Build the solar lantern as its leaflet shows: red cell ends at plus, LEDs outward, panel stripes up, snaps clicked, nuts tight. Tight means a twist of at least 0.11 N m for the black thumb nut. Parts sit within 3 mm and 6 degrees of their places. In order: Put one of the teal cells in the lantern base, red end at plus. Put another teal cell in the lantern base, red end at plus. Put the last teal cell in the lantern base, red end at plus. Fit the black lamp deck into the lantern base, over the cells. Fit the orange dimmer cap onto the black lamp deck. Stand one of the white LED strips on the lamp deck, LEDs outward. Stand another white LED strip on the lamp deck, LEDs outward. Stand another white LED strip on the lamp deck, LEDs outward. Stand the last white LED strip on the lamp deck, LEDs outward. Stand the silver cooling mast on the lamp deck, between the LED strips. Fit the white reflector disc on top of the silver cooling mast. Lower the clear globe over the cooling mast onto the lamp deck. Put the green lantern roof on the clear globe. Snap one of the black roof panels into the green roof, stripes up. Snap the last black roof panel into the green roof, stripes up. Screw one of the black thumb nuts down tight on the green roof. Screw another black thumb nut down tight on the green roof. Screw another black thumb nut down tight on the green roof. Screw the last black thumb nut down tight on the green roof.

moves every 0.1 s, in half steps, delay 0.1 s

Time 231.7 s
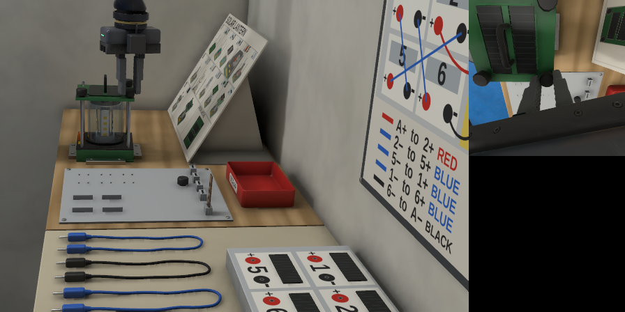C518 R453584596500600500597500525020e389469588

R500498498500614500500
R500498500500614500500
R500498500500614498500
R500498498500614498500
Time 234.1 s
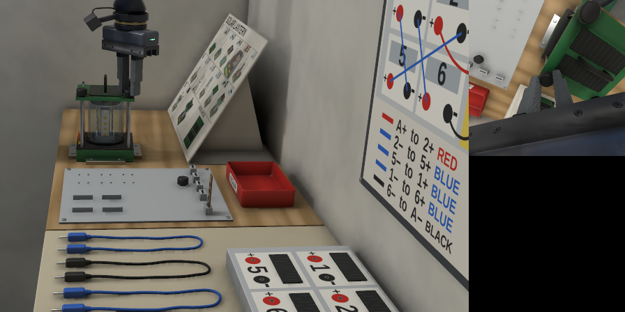C518 R453584596500600500417500556020e389469588

R498498498500498500507
hold
R498500500500500500500
R498500500500494500500
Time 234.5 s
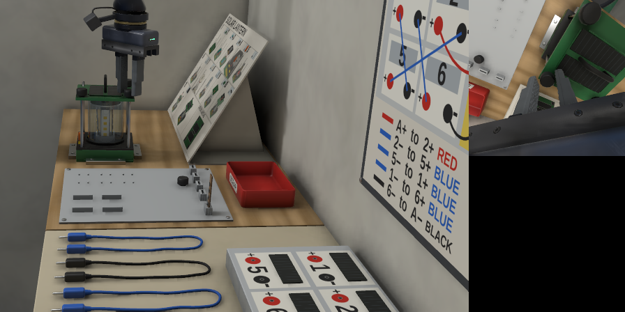C518 R453584596500600500417500556027e389469588

R498498500500456500500
R500498498500418500500
R500498498500400500500
R500500500500396500500
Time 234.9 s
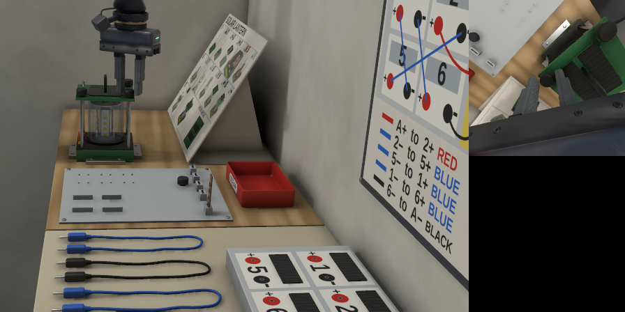C518 R453584596500600500402500519027e389469588

R498500500500396500500
R498500500500396500500
R498498500500396500500
R500498500500398500500
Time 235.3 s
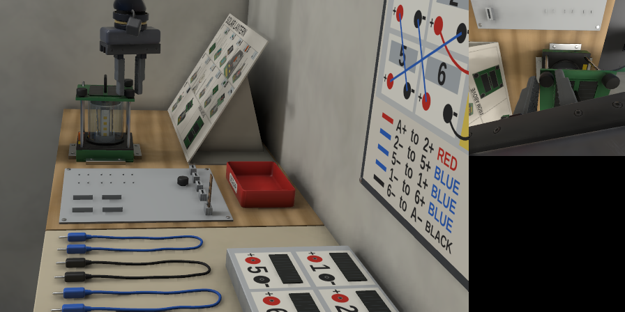C518 R453584596500600500423500436027e389469588

R500498498500396500500
R498500498500396500500
R498500500500398500500
R498500500500396500500
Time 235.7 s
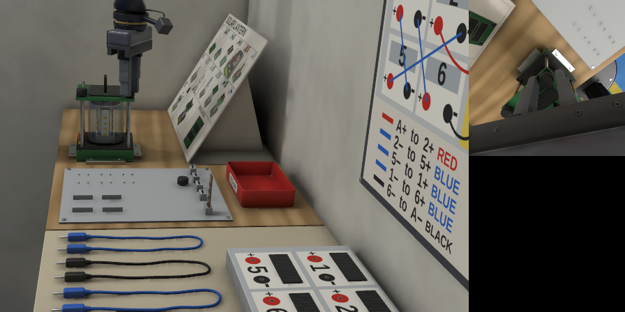C518 R453584596500600500490500400027e389469588

R500498500500398500500
R498498500500398500500
R498500500500396500500
R498500500500402500487
